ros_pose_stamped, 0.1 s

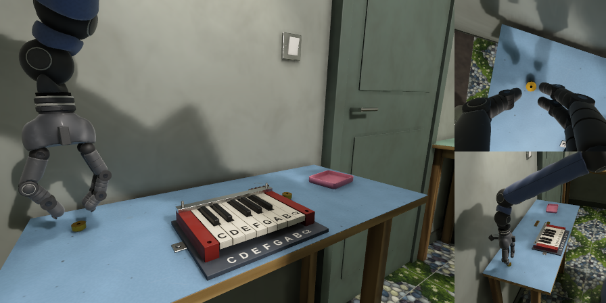R 752 -751 861, -3 1 -100, -93 -38 2, 31, tips 0 -28 176, 15 26 178, -15 26 178. Base. Camera 608 -241 1047, -33 -92 -20, -94 34 -1
pose: {position: {x: 0.7519, y: -0.7513, z: 0.8607}, orientation: {x: 0.830, y: -0.557, z: -0.013, w: 0.003}}
gripper: {position: 0.0310}
thumb: {thumb_x: 0.0000, thumb_y: -0.0276, thumb_z: 0.1763}
index: {index_x: 0.0152, index_y: 0.0258, index_z: 0.1780}
middle: {middle_x: -0.0152, middle_y: 0.0259, middle_z: 0.1779}
base: {forward: 0.0000, left: 0.0000, turn_left: 0.000}

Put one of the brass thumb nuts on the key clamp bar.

pose: {position: {x: 0.7522, y: -0.7512, z: 0.8483}, orientation: {x: 0.829, y: -0.559, z: -0.008, w: 0.001}}
gripper: {position: 0.0311}
thumb: {thumb_x: 0.0000, thumb_y: -0.0277, thumb_z: 0.1762}
index: {index_x: 0.0152, index_y: 0.0262, index_z: 0.1779}
middle: {middle_x: -0.0152, middle_y: 0.0260, middle_z: 0.1779}
